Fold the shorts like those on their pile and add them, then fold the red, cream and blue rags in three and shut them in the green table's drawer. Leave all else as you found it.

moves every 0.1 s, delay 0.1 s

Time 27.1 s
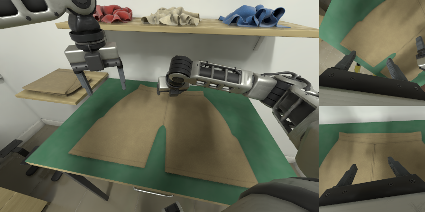C542 R511582366494580560599500510089e585547317 L458554327499600503595500530089e414505272 E478542

R475508527503502500500 L465531484502509500500
R474508528503502500491 L467531484503509500491e467514477
R473509529503502501500 L470530485503510501500e471512476
R473509529503502501494 L472530485503510501494
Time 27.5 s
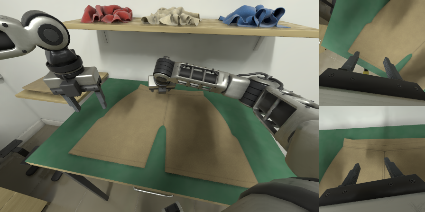C542 R500586377496578563600499507070e573550321 L444567320499600507599499517070e398512263 E478542

R471509530502502500500e463500507 L474530485502508501500
R469508531502503500495e458498506 L475530485502507500495
R468509532502503501500e455500503 L477530486502507500500
R467510533502503501495e449500500 L479530486502507500495
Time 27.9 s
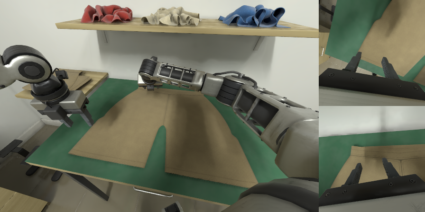C542 R488590390498576565600500503059e557551324 L433580313500599511600500504059e388518253 E478542

R468509531502503500500e446495497 L483527487502507500500
R470508528502503500500 L486525489502506500500
R475506523 L489520491501505500500
R481505518501501501500 L492515494501503500500
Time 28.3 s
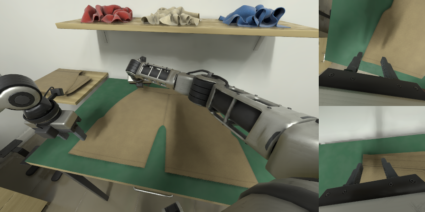C542 R475594403501575566600499499054e534549323 L426591308501599513600500495054e383524245 E478542

R488502511501501501500 L496509496500502500500
R495501505501501500497 L498504498500501500497
R499500502501500500497
hold
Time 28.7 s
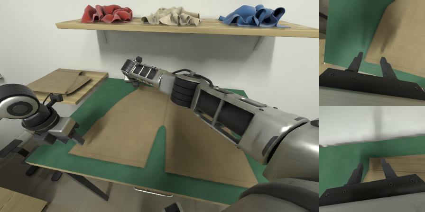C542 R471595406502574567600500497051e520546319 L424595307501599514600500492051e381526242 E478542

R500500500
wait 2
L500501500
L500503500
L500506500
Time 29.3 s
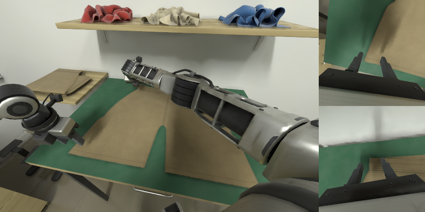C542 R471595407502574567600500498051e520547319 L424595307501599514600500492051e381526242 E478542

L500506500500500499500
L500506499
L500506499
L500506499
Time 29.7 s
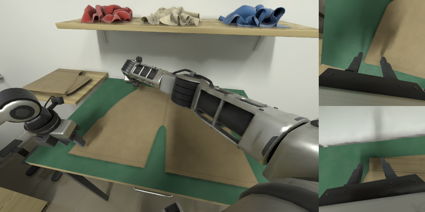C542 R471595407502574567600500498051e521547319 L424597307502599514600499492051e381528242 E478542

L500506500500500499500
L499506500
L499505500500500499500
L500505500
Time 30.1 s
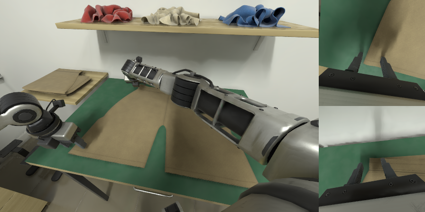C542 R471595407502574567600500498051e521547319 L424600307503599514600498492051e381529242 E478542

L500506500
L500506500500500499500
L500506500
L500506499
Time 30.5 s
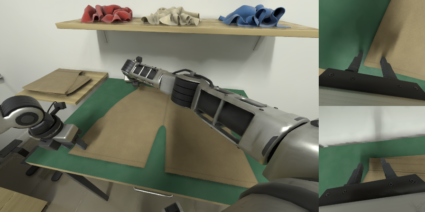C542 R471595407502574567600500498051e521547319 L424602307504599514600497492051e381530242 E478542

L500500500
hold
hold
hold
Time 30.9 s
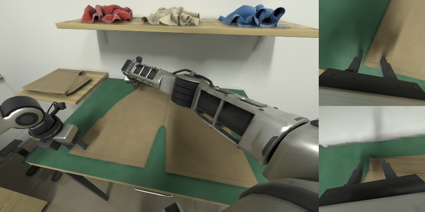C542 R471595407502574567600500498051e520547319 L424603307505599514600496492051e381531242 E478542

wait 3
L500501500
L500502500
L500503500
hold
L500503500
L500503500499500500495
L501504500
L501503500500500501492
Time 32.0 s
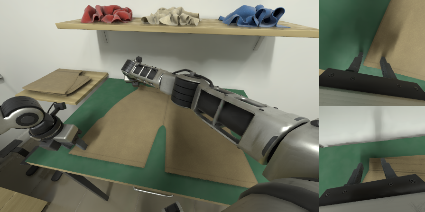C542 R471595407502574567600500498051e520547319 L424603307505599514600496492047e381531242 E478542

L503503499
L502504499500500500494
L503503499
L502503499500500501490
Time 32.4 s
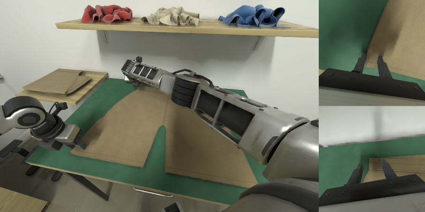C542 R471595407502574567600500498051e520547319 L425603307505599514600496492033e381531243 E478542

L503503499500500501490
L503504499499500500495
L503504499
L503504499500500500490
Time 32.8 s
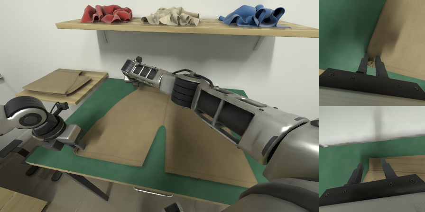C542 R471595407502574567600500498051e520547319 L426603307504599514600497492021e381531243 E478542

L504503499500500500490
L505504499500500500494
L505504499
L505504498499500499495
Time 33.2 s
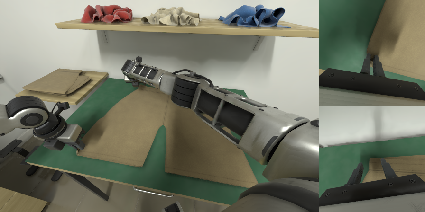C542 R471595407502574567600500498051e521547319 L427602307504599514600497492010e382531244 E478542

L506504498499501499495
L506504498
hold
L504503498499500499500
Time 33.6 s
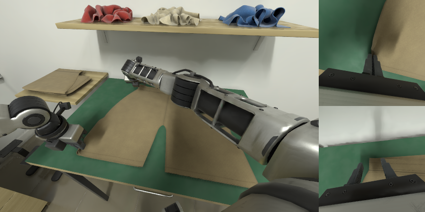C542 R471595407502574567600500498051e521547319 L428602307503599514600498492003e382531244 E478542

hold
hold
hold
R500502500
R500504501
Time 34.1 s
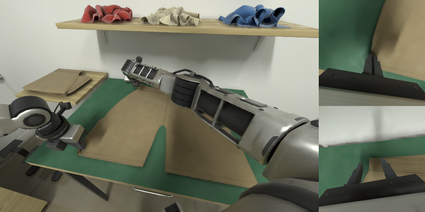C542 R471595407502574567600500498051e521547319 L428602307504599514600498492003e382531245 E478542

R500506501500501500500
R500506501500501499500
R499506500
R499506501
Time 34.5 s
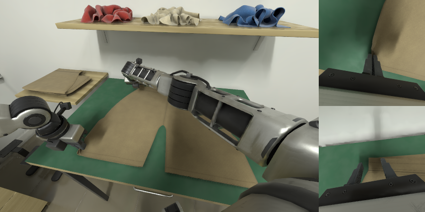C542 R471597407503574567600499497051e518547318 L428602306504599514600497492003e382531245 E478542

R500506501499501500500
R500506501
R500506500500501500500e476494486
Re481495488
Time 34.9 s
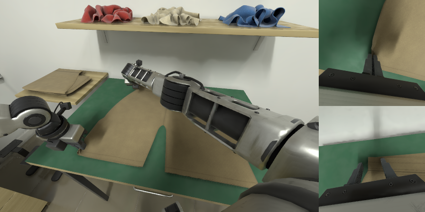C542 R471600407504574567600499496051e513546315 L429602306504599514600497492003e382531245 E478542

hold
hold
hold
R500501500
R500502500
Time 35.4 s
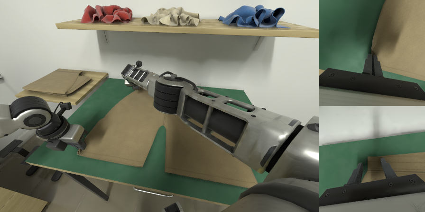C542 R471600407504574567600499495051e508545312 L429603306504599514600497492003e382531245 E478542

R500504500
R501504499500500499500
R501504499
hold
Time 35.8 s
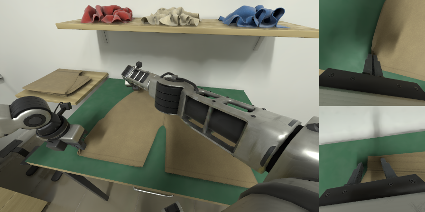C542 R471601407504574567600498496051e509546312 L429603306504599514600497492003e382531245 E478542

R501503500
hold
hold
R500503499e507503505
R500503498499500501494e518507511
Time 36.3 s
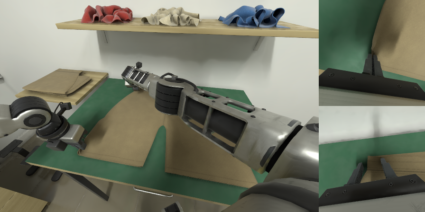C542 R471601407504574567600498496051e509546312 L429603307504599514600497492003e382531245 E478542

R501503498e520506511
R502503498499500501493e515504508
R503503498e511503506
R502503498499500500492e509502504
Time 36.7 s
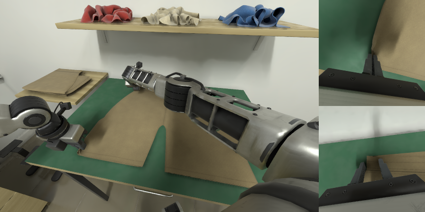C542 R471601407504574567600498496038e515547316 L429602307504599514600497492003e382531245 E478542

R503503499e508501503
R502503499499500501494e507501503
R503503499
R503503499500500501493
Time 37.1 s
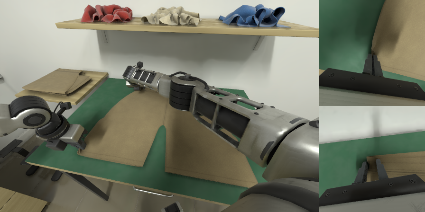C542 R473601406504574567600498496025e519548318 L429602307504599514600497492003e382531245 E478542

R503503499
R503503499499500500493
R504503499
R503504499499500500495
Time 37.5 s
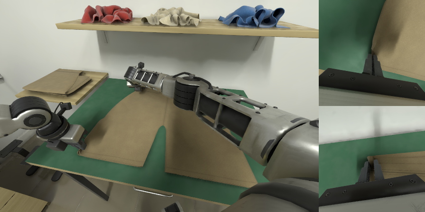C542 R474601406504574567600498496012e522549319 L429603307504599514600497492003e382531245 E478542

R504503499
R504504500
R505504500
R505503500
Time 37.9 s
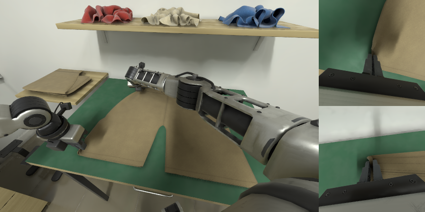C542 R474601406503574567600499496009e524549320 L429603307504599514600497492003e382531245 E478542

hold
hold
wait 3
R504501500 L502499499
R505498500500501500500 L503494499
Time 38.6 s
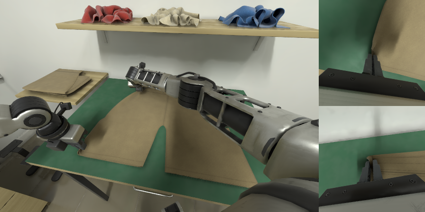C542 R475601405503574567600499496009e525549320 L429603307504599514600497492003e382531245 E478542

R506493500501501501500 L505485499499501500500
R506489500 L506478499
R506486499502500502500 L509474500500501500500
R506486499502500502500 L510473500500501500500
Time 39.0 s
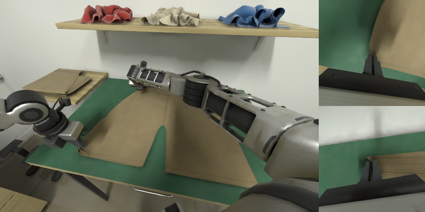C542 R477599405503574568600500496006e530549322 L431597306504599513600497491003e382529245 E478542

R508486499502501502500 L512473498
R509486499502501501500 L514474498
R509486498502501501500 L516475498500501501500
R510487498502501501500 L518475497e507483508
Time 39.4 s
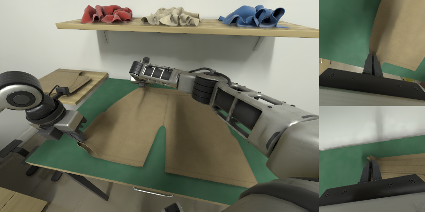C542 R480593404502572570600503495006e537547324 L436586305504599513599497490003e383524247 E478542

R511488498502500501500e518494504 L519476497499501500500
R512488499502500501500 L520478497499501500500
R512489499502501501500 L521479497500501500500
R512490498502501501500 L522481496
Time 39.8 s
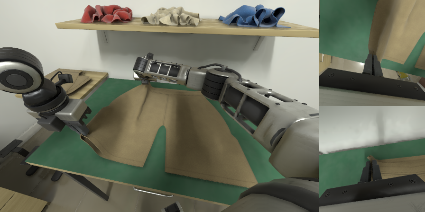C542 R484587404501569572600504494006e545545326 L444575304504599513599498489003e387517250 E478542

R513490497502501501500 L523481497500501500500
R514490498502501502500 L524482496
R514491498 L525482496500501500500
R515492497501501501500 L525483496
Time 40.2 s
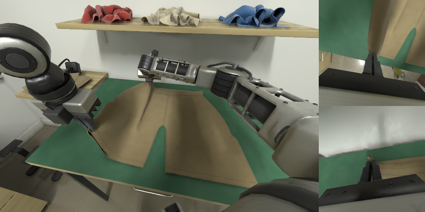C542 R490583403501567574600507493006e552544326 L453567303503599513599498488003e391513255 E478542

R515492497502501501500 L526485496500501500500
R515493498502501501500 L527487496
R515494498502501501500 L527489496500501500500
R516496497 L527490495
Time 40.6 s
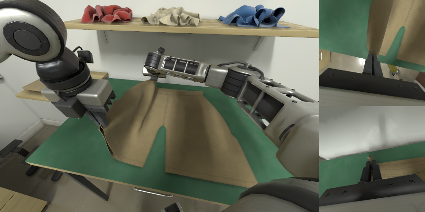C542 R496579401500566575599509492006e559544326 L464560301503599513599498486003e398508261 E478542

R516496497502500501500 L528491495500501500500
R516496497502501501500 L528492495e522488511
R516496497502501501500 L528492496500501500500
R516496497502501501500e518496496 L528493495
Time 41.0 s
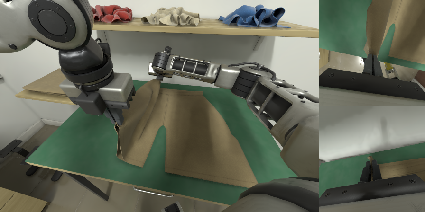C542 R503577400500564577599510491006e567544324 L476556299503599513599499485003e407504266 E478542

R517497498 L529494495500501500500
R517497498501501501500 L530495495
R516498497501501501500 L528496495
R515499497502501501500 L526497496500501500500
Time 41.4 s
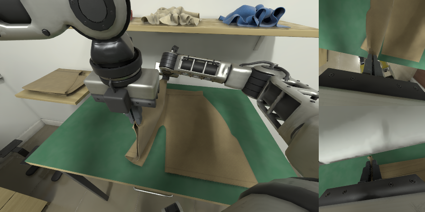C542 R510576399500562578599512490006e574543323 L489554297503599513599499484003e417500271 E478542

R511499498 L520498497
R507500499 L513499498
R503500500 L506500499
R501500500
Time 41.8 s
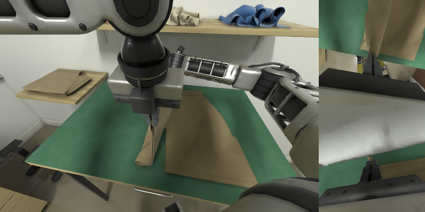C542 R515575398500561580599513490006e579543321 L497553296503599513599499484003e425498274 E478542

hold
hold
hold
hold
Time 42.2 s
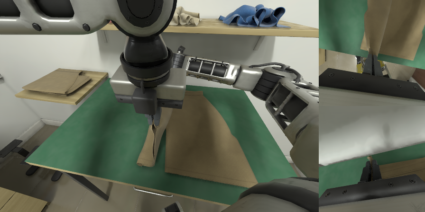C542 R515575398500561579599513490006e579543321 L498553296503599513599499484003e425498274 E478542

hold
hold
hold
hold
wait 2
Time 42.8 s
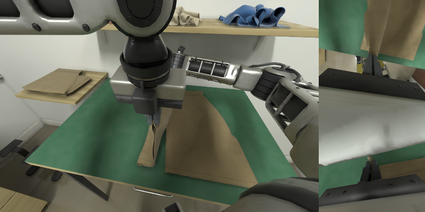C542 R515575398500561579599513490006e579543321 L498553296503599513599499483003e425499274 E478542

hold
R498500500 B500500499
L499500500 B500500497
R497500500 L498500500500499500500 B500500495
R496500501500499500500 B500500493
R494500501 L498499499500499500500 B500500492
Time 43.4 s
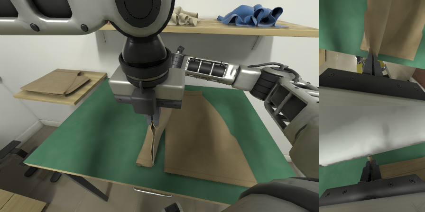C542 R514575398500561579599513490006e578543321 L497553296503599513599499484003e425499274 E478542

R492500500500499500500 L496499499500499500500 B500500490
R490499500501498500500 L495500499500498500500 B500500488
R488499501501498500500 L495500500500498500500 B500500486
R486500501500498500500 L494500499500498500500 B500500485
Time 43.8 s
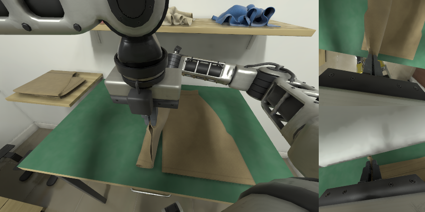C542 R511575398498560580599513492006e576543322 L496553296503599513599499486003e423498273 E478542

R483500500500497500500 L493500499500498500500 B500500484
R481500500500496500500 L492500499500497500500 B500500482
R480500500500497500500 L492500499500496500500 B500500480
R479500500500497500500e486498504 L491500498500496501500 B500500479
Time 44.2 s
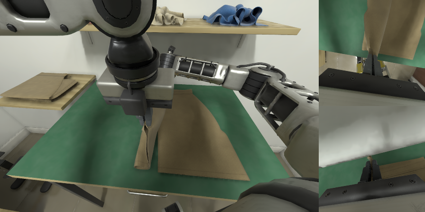C542 R503576398495561579599513497006e571544324 L493553295502599513600499490003e421498272 E478542

R476499499500496500500e485497504 L490500498500496501500 B500500479
R474500499500496501500e483498504 L489500498500496500500 B500500478
R473501498500496500500 L489500498500496500500 B500500477
R473500498500495500500 L488500497499496500500 B500500476
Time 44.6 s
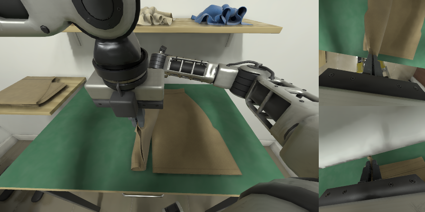C542 R493576398490561579599514502006e564543326 L488553294501599514600499496003e418498270 E478542

R472499498500495500500 L488499497499496500500 B500500476
R471499497500495500500 L488500497500495500500e489496492 B500500475
R469500496501495500500 L488500496500495500500 B500500475
R470500496501495500500 L488500496500495500500 B500500475
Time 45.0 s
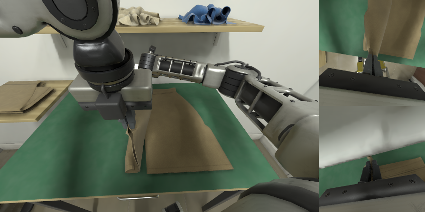C542 R481575397485561578599513509006e556543326 L483553293500599513600499503003e413498267 E478542

R469500495500495500500 L487500495500495500500 B500500476
R469499494500495501500 L487499496500495500500 B500500476
R469500493500495501500 L488499495500495500500 B500500476
R471501493500495500500e479497499 L488500495500495500500 B500500476
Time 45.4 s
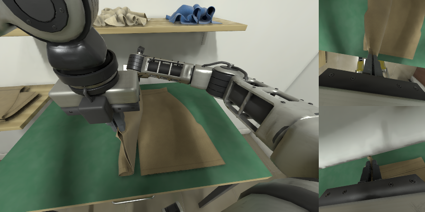C542 R467575394479560577598514516006e547544326 L478553291499599513599499510003e409497264 E478542

R472500493500495500500 L488500495500495500500 B500500477
R472499493500495500500 L489500495500496500500 B500500478
R472500492500495500500 L489500495500496500500 B500500479
R473500492500496500500 L489500495499496500500 B500500480
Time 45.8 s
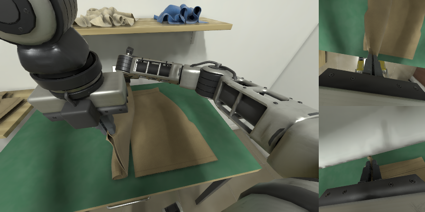C542 R455576391473561575596513523006e538543325 L473553289499599514599499517003e405498261 E478542

R474500492500496500500 L490500495499495500500 B500500481
R476500492500496500500 L491500495500496500500 B500500482
R478500492500496500500 L491500495500496500500 B500500484
R479500492501496500500 L491499495500496500500 B500500486
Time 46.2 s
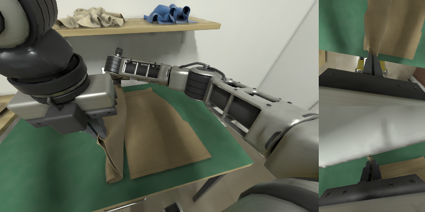C542 R445576388469561573595513529006e530543323 L469553287498599513597499523003e401498258 E478542

R481499493501497500500 L492500496500497501500 B500500487
R483500493500497500500e487496496 L493500496500497501500 B500500489
R485500494500497500500 L494500496500497500500 B500500491
R487500494500497500500 L495500496 B500500492
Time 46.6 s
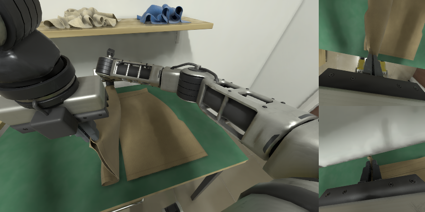C542 R437576385465560572593513534006e524543321 L465553285496599513596500529003e399498256 E478542

R489500495 L496500497500499500500 B500500494
R491500497500499500500 L497499498500498500500 B500500496
R492499497500499500500 L497499498
R494499497 L498500499500499500500
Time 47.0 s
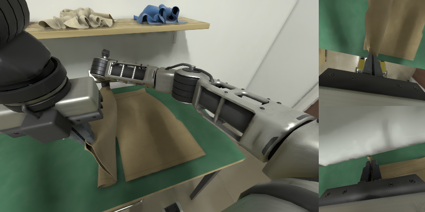C542 R432576383464561571592513536006e520543319 L464553284496599513595499531003e397498254 E478542

R496500498500499500500 L498500499
hold
R498500499
hold
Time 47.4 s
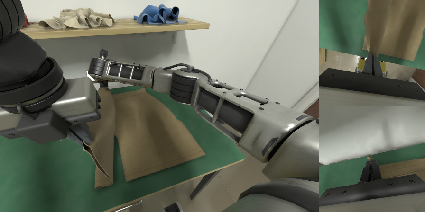C542 R431576382463561570592513537006e519543319 L463553284496599513595499531003e397498253 E478542

hold
hold
R500500500
hold
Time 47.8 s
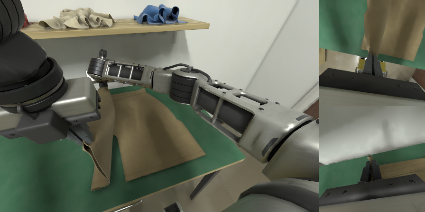C542 R430576382463561570592513537006e519543319 L463553284496599513595499531003e397498253 E478542

hold
hold
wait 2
R503500501 L505500501
R507500502500500501500 L510501503500501499500
